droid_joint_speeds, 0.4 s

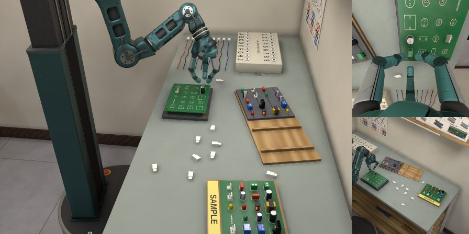R joints -15 3 121 -35 -97 -141, 409 14 70, -1 -7 -100, -78 62 -4, 28, tips 0 -20 153, 18 10 153, -23 13 153. Torso joints 686. Base. Camera 357 -1233 715, -4 84 -55, 100 2 -4

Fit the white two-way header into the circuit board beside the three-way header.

[0.27, 0.44, -0.36, 0.45, 0.19, -0.52, 0.90, 0.000, 0.009, -0.001, -0.010, -0.005, -0.001, 0.012, -0.006, -0.001, 0.000, 0.000, 0.000, 0.000]
